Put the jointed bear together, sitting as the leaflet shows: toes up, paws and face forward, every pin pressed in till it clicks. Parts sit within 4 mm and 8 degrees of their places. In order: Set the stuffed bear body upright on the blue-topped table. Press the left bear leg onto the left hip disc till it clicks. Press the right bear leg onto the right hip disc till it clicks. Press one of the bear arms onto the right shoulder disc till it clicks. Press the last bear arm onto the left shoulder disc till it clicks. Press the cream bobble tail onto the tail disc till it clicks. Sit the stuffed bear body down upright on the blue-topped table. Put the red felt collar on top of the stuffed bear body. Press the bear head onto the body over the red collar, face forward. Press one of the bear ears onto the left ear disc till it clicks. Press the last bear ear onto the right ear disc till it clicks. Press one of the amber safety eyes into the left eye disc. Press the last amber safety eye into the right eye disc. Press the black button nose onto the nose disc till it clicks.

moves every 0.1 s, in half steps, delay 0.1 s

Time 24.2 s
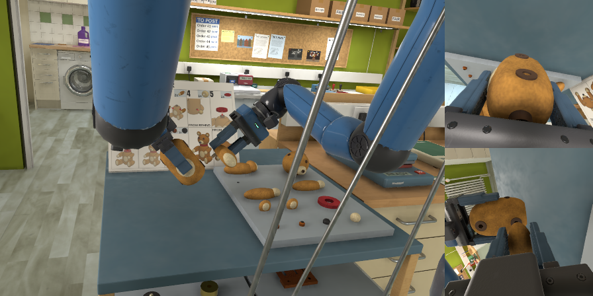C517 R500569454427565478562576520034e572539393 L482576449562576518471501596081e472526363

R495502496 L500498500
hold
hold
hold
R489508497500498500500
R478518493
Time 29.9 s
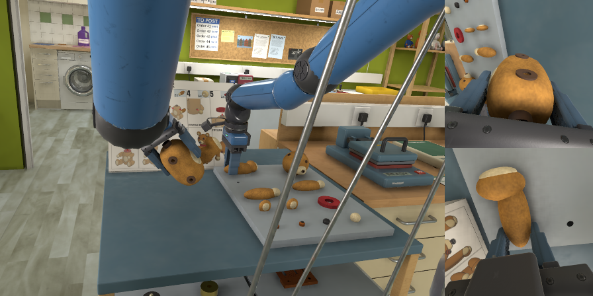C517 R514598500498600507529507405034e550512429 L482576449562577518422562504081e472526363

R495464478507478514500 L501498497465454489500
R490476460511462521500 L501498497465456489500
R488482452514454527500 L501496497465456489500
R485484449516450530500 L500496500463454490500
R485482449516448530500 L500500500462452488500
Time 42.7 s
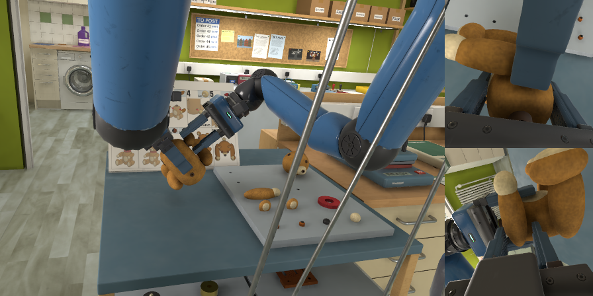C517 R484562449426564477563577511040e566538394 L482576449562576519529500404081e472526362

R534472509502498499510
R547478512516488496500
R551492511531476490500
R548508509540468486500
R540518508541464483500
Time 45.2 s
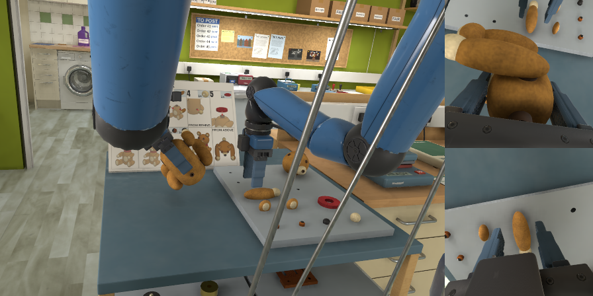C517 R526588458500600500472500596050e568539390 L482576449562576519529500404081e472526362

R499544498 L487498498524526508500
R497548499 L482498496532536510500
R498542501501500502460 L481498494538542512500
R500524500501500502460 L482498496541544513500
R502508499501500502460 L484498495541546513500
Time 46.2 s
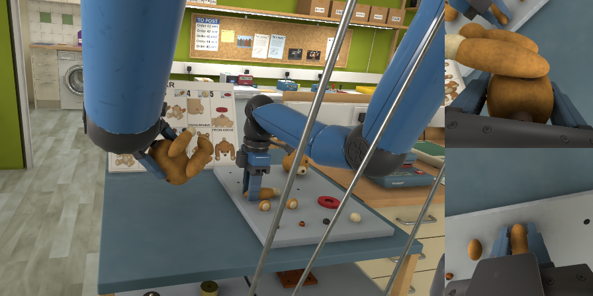C517 R526599458499600500472500596027e568539390 L475576448560576523459555427081e470527360

R499496498 L495498498539546513500
R500476500500502500500 L497498499539548513500
R498458501499508503500 L499498498538548516500
R492456506496526514500 L502496499538546516500
R485466510492544520500 L504498500537548514500
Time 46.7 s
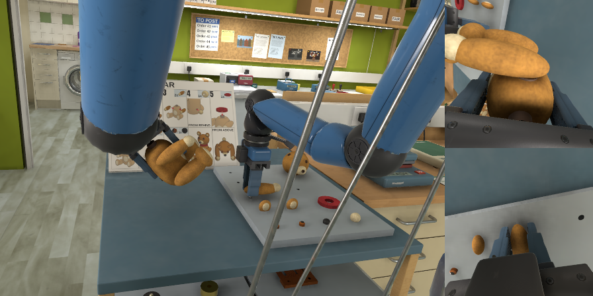C517 R525593458497600499477500597027e568539390 L474576447560576524426564482081e469527359

R480470513488554524500 L504498500536548513500
R477470512486556525500 L505498502536548513500
R472466510484556526500 L507498501539548513500
R466462509480554526500 L509498500539548513500
R463458506477552526500 L512498501536548513500
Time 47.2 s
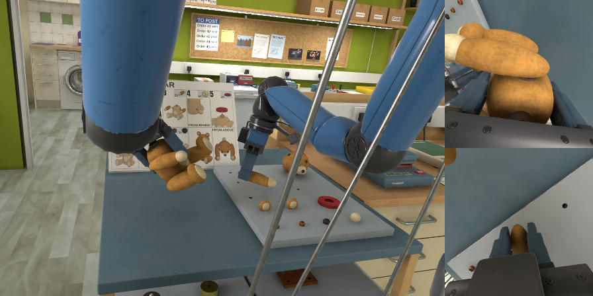C517 R519584461472596494526513596027e569538393 L475576448561576523423550539081e470527360

R458454502476552526500 L513496502536548513500
R455450496471550527500 L513496502536548513500
R452444491467546527500 L514498501536550513500
R447440485462544527500 L517498502537550510500
R443436478459540526500 L519498501534548509500
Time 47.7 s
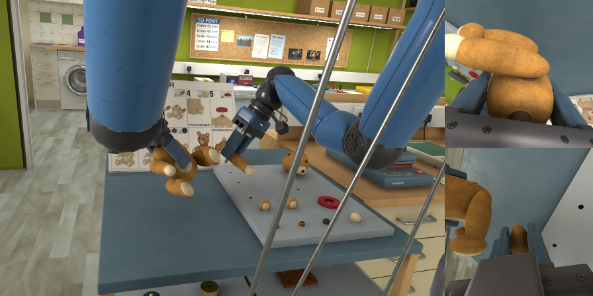C517 R506570461446583489559547566027e569538396 L479575448562576520448520583081e471526362

R441432470457534525500 L516498501527538508500
R441436465458530522500 L512498501522526507500
R447460469467520515500 L505498502511514503500
R457486475480510508500
R475498486489504506500 L500496500
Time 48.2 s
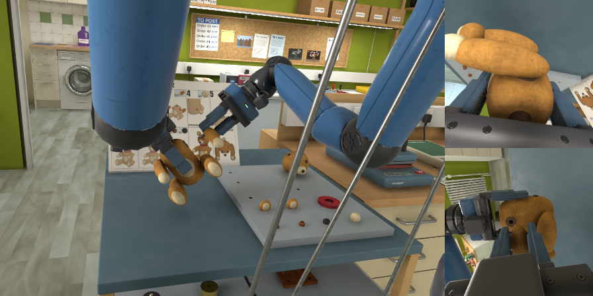C517 R492556453429567480561574529027e568538396 L482576449563576519471500596081e472526362

hold
hold
hold
R502500499
R499502498
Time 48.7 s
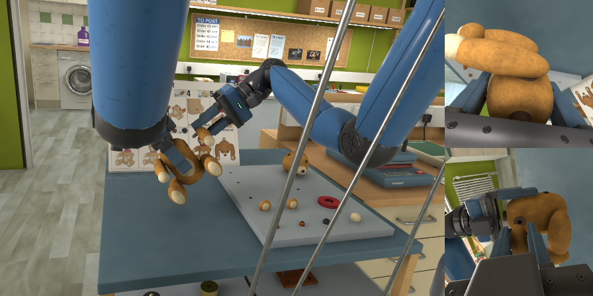C517 R489556452426564478559577525027e567538395 L482575449563576518472500596081e472526363

R491510496
R482520496499502498500
R481520494
R484514495
R488512495
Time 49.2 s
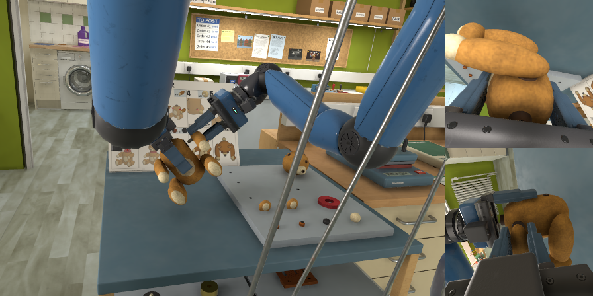C517 R485560451427565478560576524027e566538395 L482575449563576518471500596081e472526363

R486510496 L502496499502500499500
R486512494 L500496500
R486512494
R486514494
R484514495
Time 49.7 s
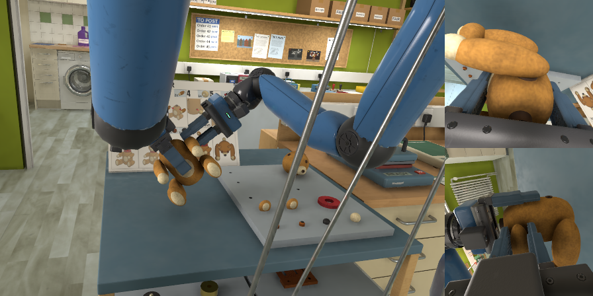C517 R483563450427565478560576524027e566537395 L482576449562576519471500596081e471526362

R486512496
R491510496 L510488502
hold
hold
R502500499
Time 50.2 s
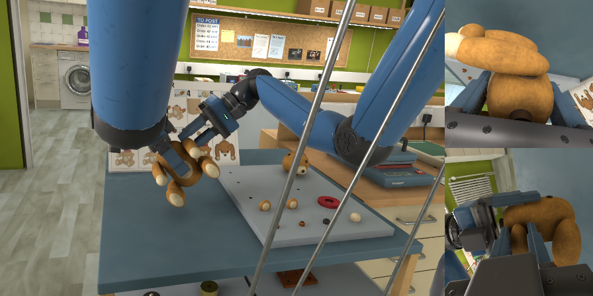C517 R482563450428565478561576524027e565537395 L481577448561577519471500596081e471526362

R510492502502502504513
R508494503
hold
hold
hold
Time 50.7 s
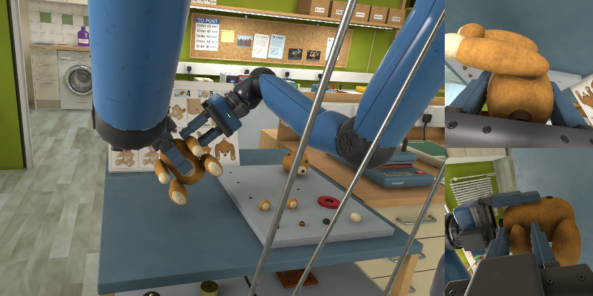C517 R483562450427565479560576524040e566538395 L482575449563576519471500596081e472526362

R500498500500500500500
R504496500
R518484504
R536474508502500499504
R564482505513496495500
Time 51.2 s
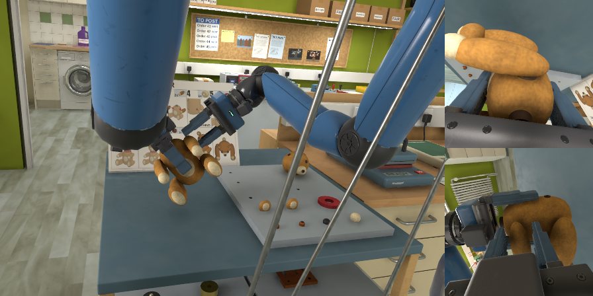C517 R486560451427565479560576524040e566538395 L482575449563576519471500596081e472526362

R587498497527492490500
R604518491535486486500
R614532485541482479500
R617538481542480476500
R617540481538476473500
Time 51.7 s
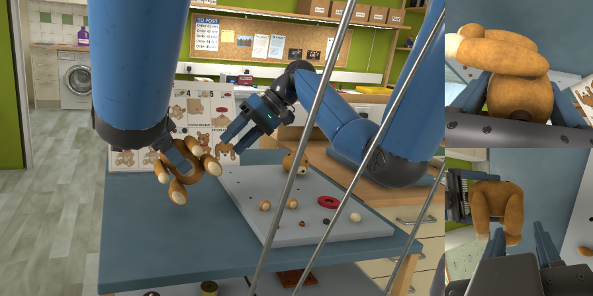C517 R512563450438578492565557551044e575541384 L482575449563576519471500596081e472526362

R618540483532474472500
R618538483529474469500
R619538482526472468500
R619538480521470466500
R619538480516470467500
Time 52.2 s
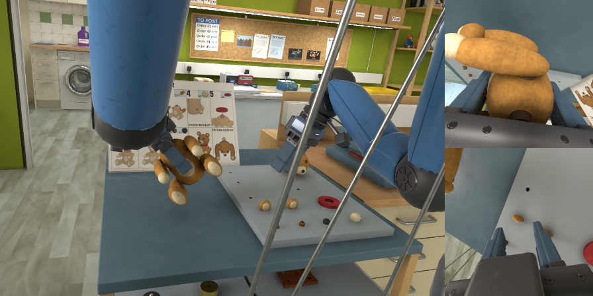C517 R544574445461592504559521578044e581543368 L482575449563576519471500596081e472526362

R620538480512468467500
R622538479507468467500
R619536478503468467500
R607532480499470469500
R594528482496474475500
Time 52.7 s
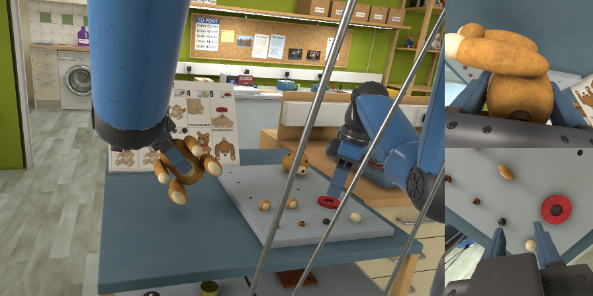C517 R579585439490599504533500594044e581542359 L482575449563576519471500596081e472526362

R569520486495480482500
R545514492497486486500
R523506497
R508502498
hold
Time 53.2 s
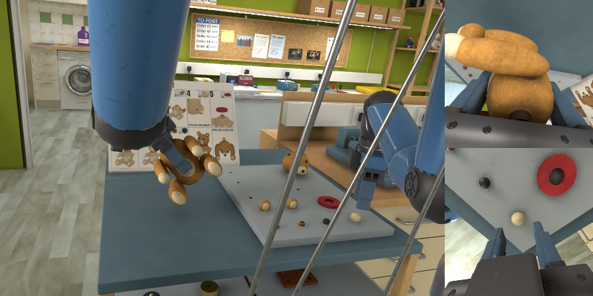C517 R590588437500600501523499597044e580542358 L482575449563576519471500596081e472526362

hold
R499522498 L500498500511514503500
R499546498498500501500 L500496500522528507500
R500550500 L500496500530536509500
R500542500500500500460 L500496500535542511500
R499526498500500500460 L499498498538546512500
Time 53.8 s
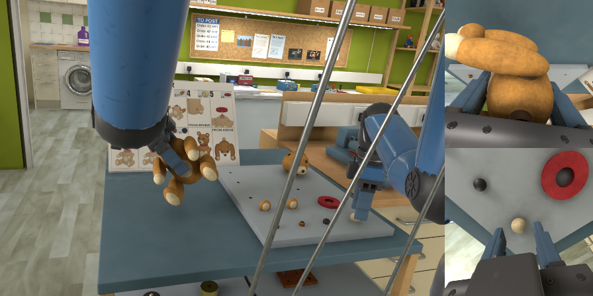C517 R590596437500600500523500597044e580542358 L482575449562576519489485598081e472526363

R499508498500500500460 L499496498538546512500
L499496498538546512500
R500498500500500500460 L500496500538548512500
L502496499538548512500
L500496500538544512500
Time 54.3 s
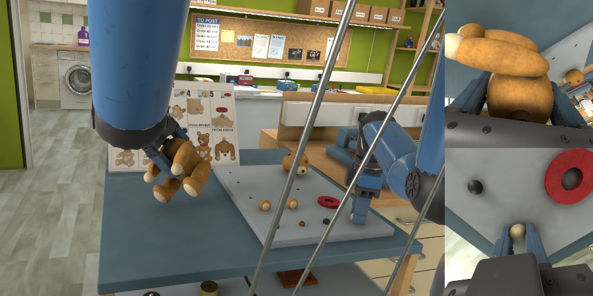C517 R590599437500600500523500597022e580542358 L482575449562576518534452581081e472526363

L500498500530536509500
R500494500 L499498498522526507500
R498476501 L501496497511514503500
R489460508502498504500
R458462531502490517500 L500498500
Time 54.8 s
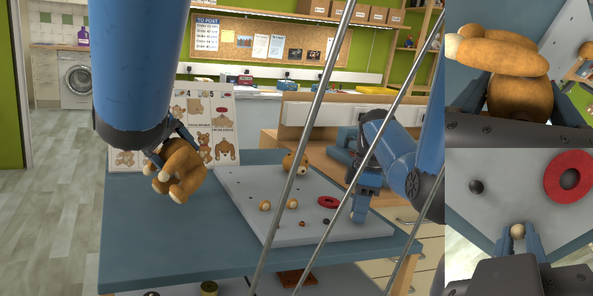C517 R590597437500600500523500597021e580542358 L482575449561577519559440554081e472526362

R425474555502482529500 L500498500500500500500
R402480567503476535500
R390480565502474538500
R382476555499472537500
R379474546496472536500
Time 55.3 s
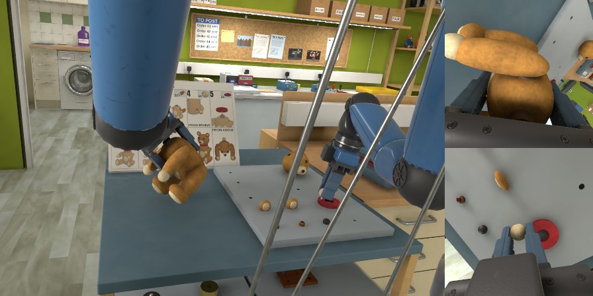C517 R569589451475597499506503600021e581543372 L482575449561577519559440553081e472526362

R377470538492470536500 L499498498
R376466531492470536500
R377464524488470533500
R376462518483472532500
R377458511480474531500
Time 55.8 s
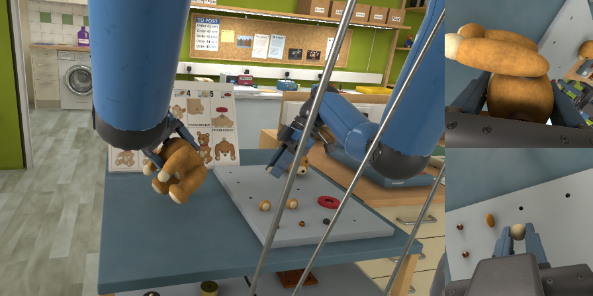C517 R535581460449584481476508597021e577539393 L482575449561577519559440553081e472526362

R380454504477474530500
R387452501474476527500
R398454495474480523500
R421474487481486515500
R446494483488492507500
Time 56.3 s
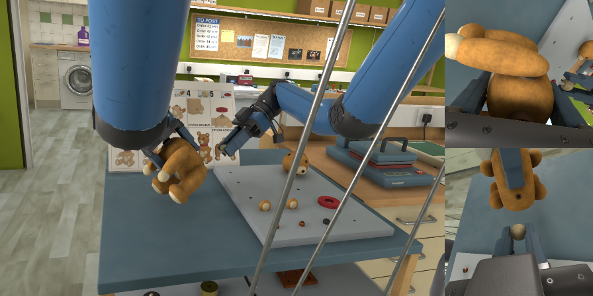C517 R501568461438559449450520584021e564527417 L482575449561577519559440553081e472526362

R474500489493498504500
hold
R502498499
hold
R499502498
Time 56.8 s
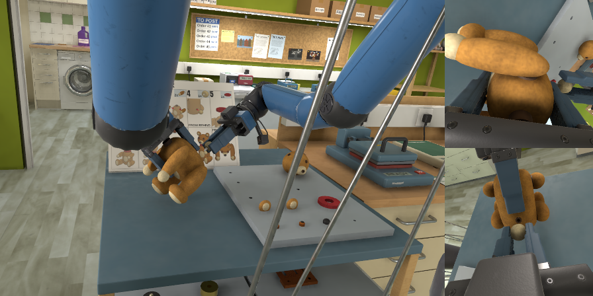C517 R496568459437555445448522582021e562526418 L482575449561577519559440553081e472526362

R488508490
R480514483
R480516483
R484514486
R488512486
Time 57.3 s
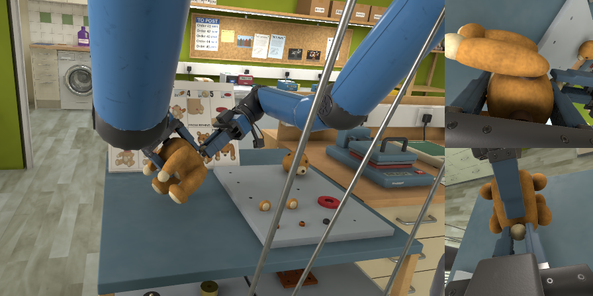C517 R493571457437555445448522582021e561526416 L482575449561577519559440553081e472526362

R488512486
R485512485
R482514482
hold
hold
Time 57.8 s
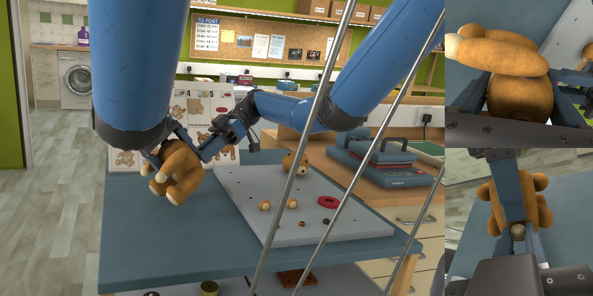C517 R490574455437555445448522582021e560527415 L481576448560578517560442555081e472526362

hold
R501500497
R509492504501498497514
R506492503
R502498499500500500500
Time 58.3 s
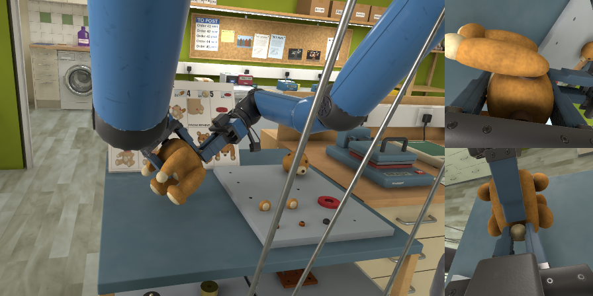C517 R491573455438556445447522582021e560526416 L482575449561577518560440554081e472526362

hold
R504496503
R517488511502502499500
R539486518505504497540 L500498500498498501500
R569504511512510489540 L500500500489488501500
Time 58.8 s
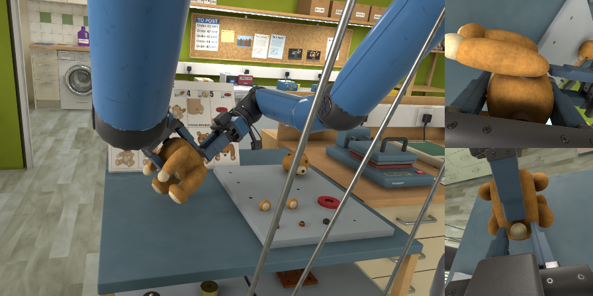C517 R494571457438557446448522583042e562527415 L482575449561577519559440554081e472526362

R593526501521520480531 L499502503479476502500
R611538491522528473500 L497504504470466502500
R620540491519532467500 L495504503463458503500
R624538491514536463500 L495506503462454504500
R628536494511540460500 L494508505464452505500
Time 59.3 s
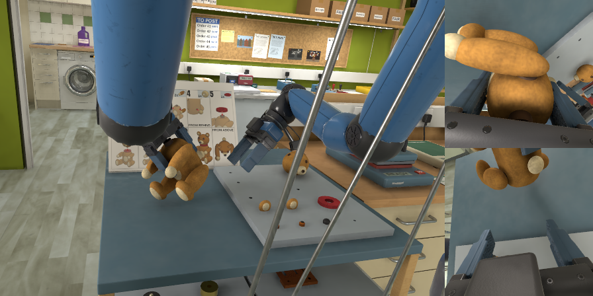C517 R519578457443576469470516594080e573537398 L481576450556582516543456578081e473525364

R629532495508542460500 L495508507464450505500
R630528497505544459500 L494506505464450505500
R630522497503544458500 L496504505467450506500
R626518499503544458500 L496506505470448507500
R615514503501542459500 L494506505471446509500
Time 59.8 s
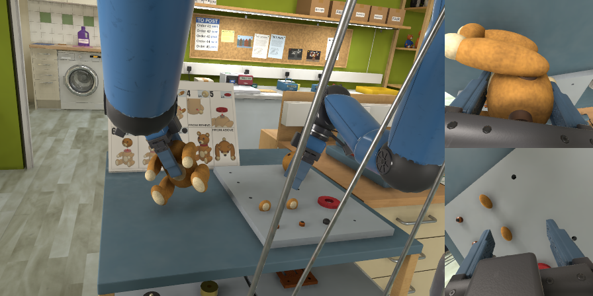C517 R554586456468594493515512598080e580542381 L480578451545589510501488599081e474522368

R600508506501538459500 L494506505472446510500
R576502507500528466500 L494506505473446510500
R549500508501518477500 L494506505475446509500
R523500506500510487500 L495506507478446509500
L496506505479444511500
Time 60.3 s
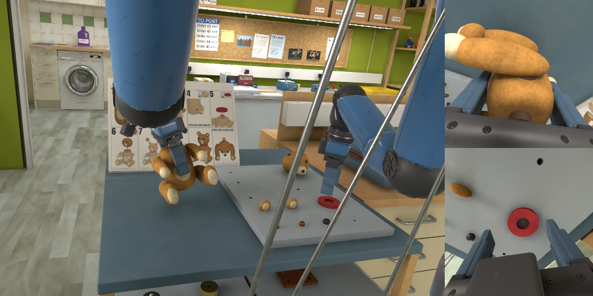C517 R578588457498600500546501589080e581542378 L478581453533594506452511587081e476520371

R500500500 L496504505481444510500
L494504505481444512500
L494504505484442513500
L495504507486442512500
L494506505489442513500
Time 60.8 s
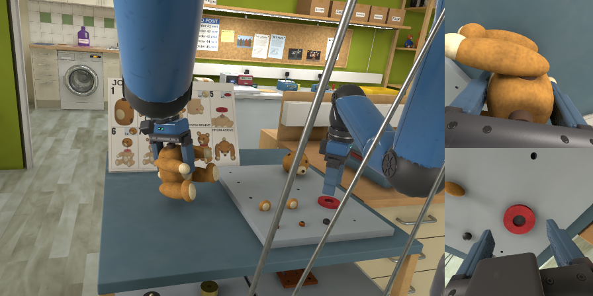C517 R579588458500600500547500588080e581542379 L477583455519598503413516546081e479517375

L494504505490442515500
L494504505491442514500
L495506507493444513500
L496516505497450511500
L496522505498462510500
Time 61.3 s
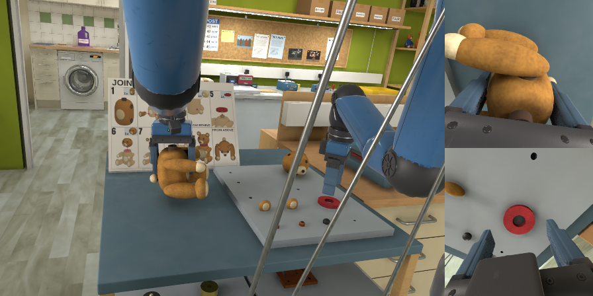C517 R579588458500600500547500588080e581542379 L475585456505600500400505492081e481514378

L498524501498478505500
L500520500
L500510500
L500502500
hold
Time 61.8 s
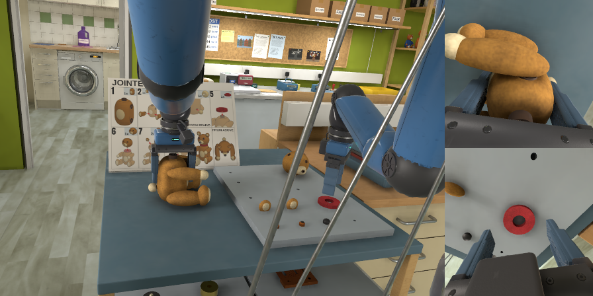C517 R579588458500600500547500588080e581542379 L474591457501600499404501474081e482511381

hold
R500522500
R500544500
R502550499501500502500
R502542499503500501460 L502498499500500500513
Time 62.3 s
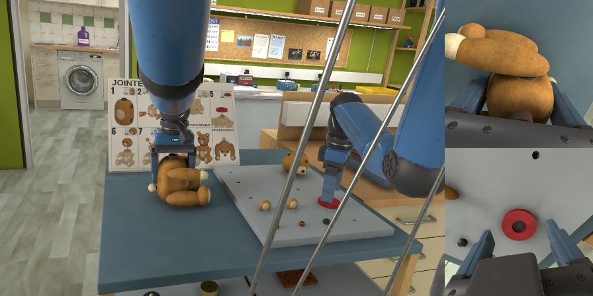C517 R579596458500600500547500588080e581542378 L474591457501600499404501474081e482512381

R501524497502500499460
R499506498500500500460
R500500500500500500460
R500500500500500500460
R500500500500500500490
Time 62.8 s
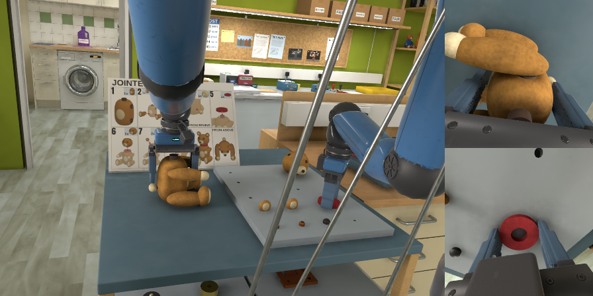C517 R579599458500600500547500588057e581542378 L475591457501600500404501474094e482512381

R500496500500500500490 L500496500
R497482499500500500490 L498476501
R488466502503500501500 L497450499500498500500
R459458508505494502500 L496426497499492494500
R431458514507490501500 L495420494499482485500
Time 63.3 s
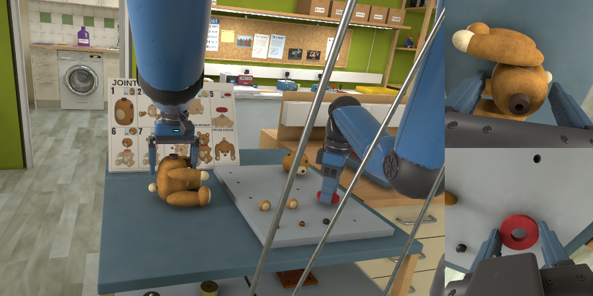C517 R576594458500600501547499588057e581542378 L474583457501600500404501472094e482513379

R410460518510486502500 L491450491498468474500
R398464517508482503500 L487486489496456466500
R396468517506482503500 L487500489494450463500
R395470515506482503500 L488502490491450462500
R393472511505482504500 L490500489490450460500
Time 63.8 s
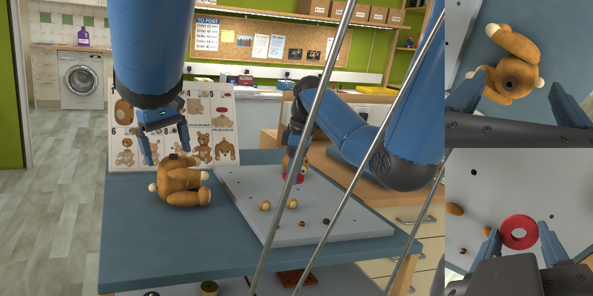C517 R550584463498600509533492594057e577542382 L472575455529596502424524440094e475515376

R394474509502482504500 L490496489490450460500
R394474504502484504500 L487492489488452461500
R394474501502484504500 L485490490486454460500
R394476500501484502500 L486488491485456458500
R393478495498486501500 L486484494487456457500
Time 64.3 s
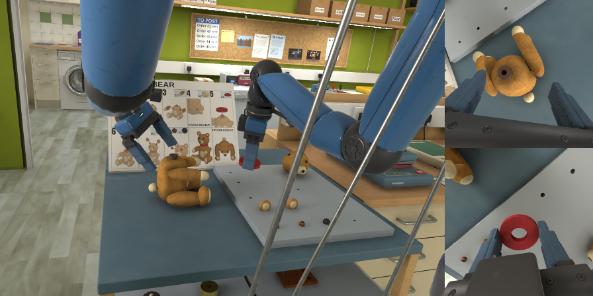C517 R521577464494599510518491598057e567539391 L468573452560579512472536411094e465516372

R394478492496486500500 L485482492485456458500
R395476490496486500500 L485480492484456457500
R396476487496488497500 L485476492486458456500
R397478484495488496500 L485474492485462454500
R401478480492490493500 L483470493484464452500
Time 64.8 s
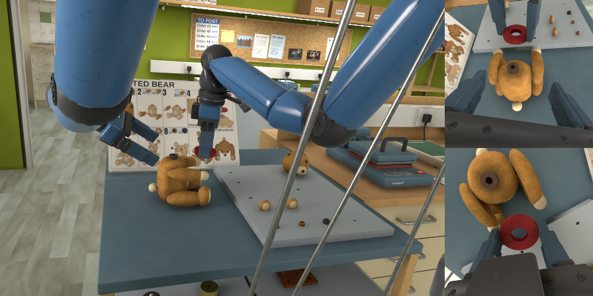C517 R491571461495600506505494600057e551531401 L464567450579553532524523405094e458519365

R414484478492492493500 L485472497485466454500
R440500484493494495500 L497480504488472464500
R466516491495496496500 L511490508491482475500
R486512496 L513494507498492488500
hold
